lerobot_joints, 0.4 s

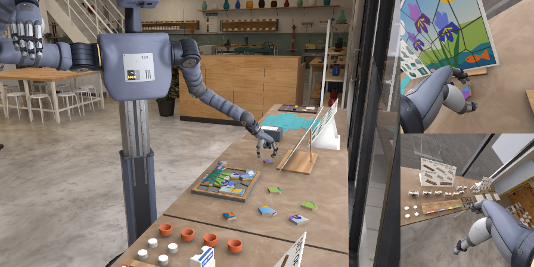R joints 109 69 -67 108 -94 98 -142, 479 -340 639, 0 0 -100, 100 0 0, 96, tips 15 -12 123, 21 106 124, 4 106 125, -13 107 122, -28 104 102. L joints -51 20 42 93 17 -38 52, 89 641 59, 0 -1 -100, -29 -96 1, 57, tips 15 -11 125, 24 -83 126, 6 -83 125, -10 -40 66, -21 -39 60. Torso joints 914. Camera 1532 -256 696, -90 33 -29, 35 94 -1
{"right_j1.pos": 109.3, "right_j2.pos": 68.9, "right_j3.pos": -67.0, "right_j4.pos": 108.0, "right_j5.pos": -94.0, "right_j6.pos": 98.1, "right_j7.pos": -142.4, "right_grip.pos": 100, "right_thumb_x.pos": 15.0, "right_thumb_y.pos": -12.0, "right_thumb_z.pos": 123.1, "right_index_x.pos": 21.1, "right_index_y.pos": 105.6, "right_index_z.pos": 124.2, "right_middle_x.pos": 4.0, "right_middle_y.pos": 106.3, "right_middle_z.pos": 125.3, "right_ring_x.pos": -12.5, "right_ring_y.pos": 106.7, "right_ring_z.pos": 121.6, "right_little_x.pos": -28.1, "right_little_y.pos": 104.4, "right_little_z.pos": 102.2, "left_j1.pos": -50.7, "left_j2.pos": 20.2, "left_j3.pos": 41.8, "left_j4.pos": 93.4, "left_j5.pos": 17.2, "left_j6.pos": -38.4, "left_j7.pos": 51.7, "left_grip.pos": 59, "left_thumb_x.pos": 15.1, "left_thumb_y.pos": -10.9, "left_thumb_z.pos": 124.6, "left_index_x.pos": 23.9, "left_index_y.pos": -82.8, "left_index_z.pos": 125.7, "left_middle_x.pos": 6.4, "left_middle_y.pos": -82.6, "left_middle_z.pos": 125.5, "left_ring_x.pos": -9.8, "left_ring_y.pos": -40.2, "left_ring_z.pos": 66.0, "left_little_x.pos": -21.2, "left_little_y.pos": -39.2, "left_little_z.pos": 59.6, "t1.pos": 913.6}

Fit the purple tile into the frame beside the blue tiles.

{"right_j1.pos": 109.3, "right_j2.pos": 69.0, "right_j3.pos": -67.0, "right_j4.pos": 108.0, "right_j5.pos": -94.0, "right_j6.pos": 98.0, "right_j7.pos": -142.5, "right_grip.pos": 100, "right_thumb_x.pos": 14.9, "right_thumb_y.pos": -12.0, "right_thumb_z.pos": 123.1, "right_index_x.pos": 21.1, "right_index_y.pos": 105.6, "right_index_z.pos": 124.3, "right_middle_x.pos": 3.9, "right_middle_y.pos": 106.3, "right_middle_z.pos": 125.3, "right_ring_x.pos": -12.6, "right_ring_y.pos": 106.7, "right_ring_z.pos": 121.6, "right_little_x.pos": -28.2, "right_little_y.pos": 104.3, "right_little_z.pos": 102.2, "left_j1.pos": -45.6, "left_j2.pos": 19.2, "left_j3.pos": 45.0, "left_j4.pos": 84.9, "left_j5.pos": 14.2, "left_j6.pos": -39.2, "left_j7.pos": 55.1, "left_grip.pos": 59, "left_thumb_x.pos": 15.2, "left_thumb_y.pos": -10.6, "left_thumb_z.pos": 124.6, "left_index_x.pos": 23.8, "left_index_y.pos": -82.9, "left_index_z.pos": 125.7, "left_middle_x.pos": 6.4, "left_middle_y.pos": -82.7, "left_middle_z.pos": 125.5, "left_ring_x.pos": -9.8, "left_ring_y.pos": -40.1, "left_ring_z.pos": 65.9, "left_little_x.pos": -20.7, "left_little_y.pos": -39.1, "left_little_z.pos": 59.0, "t1.pos": 913.6}
